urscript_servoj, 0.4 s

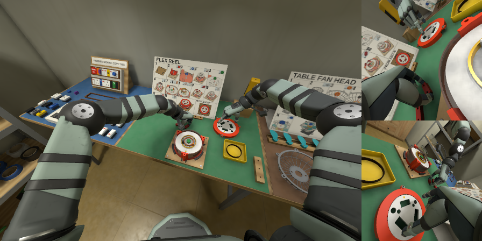R joints 121 38 39 66 35 -65 -127, 554 -277 55, 0 1 -100, 2 100 1, 55, tips 13 -7 104, 12 86 105, 5 37 62, -8 34 55. L joints 111 6 58 76 29 -13 -62, 575 -65 13, 0 0 -100, -57 82 0, 15, tips 12 -19 105, 12 -58 106, 5 -37 62, -8 -34 55. Torso joints 639. Base. Camera 135 -7 521, 69 -4 -72, -6 -100 0
servoj([2.1106, 0.6706, 0.6729, 1.1551, 0.6100, -1.1263, -2.2252]) # right
rq_move(80) # right
set_thumb([0.013, -0.007, 0.104]) # right
set_index([0.012, 0.086, 0.105]) # right
set_middle([0.005, 0.037, 0.062]) # right
set_ring([-0.008, 0.034, 0.055]) # right
servoj([1.9332, 0.1106, 1.0076, 1.3247, 0.4985, -0.2280, -1.0904]) # left
rq_move(206) # left
set_thumb([0.012, -0.019, 0.105]) # left
set_index([0.012, -0.058, 0.106]) # left
set_middle([0.005, -0.037, 0.062]) # left
set_ring([-0.008, -0.034, 0.055]) # left
set_torso([0.639])
set_base([0.000, 0.000, 0.0000])

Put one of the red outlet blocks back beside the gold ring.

servoj([2.1126, 0.6723, 0.6728, 1.1582, 0.6108, -1.1249, -2.2256]) # right
rq_move(79) # right
set_index([0.012, 0.085, 0.105]) # right
set_ring([-0.009, 0.034, 0.055]) # right
servoj([2.0180, 0.1173, 1.0275, 1.3327, 0.5351, -0.2927, -1.0628]) # left
rq_move(254) # left
set_thumb([0.014, -0.032, 0.102]) # left
set_index([0.014, -0.044, 0.102]) # left
set_middle([0.005, -0.037, 0.058]) # left
set_ring([-0.008, -0.034, 0.051]) # left
set_base([0.000, 0.000, 0.0003])
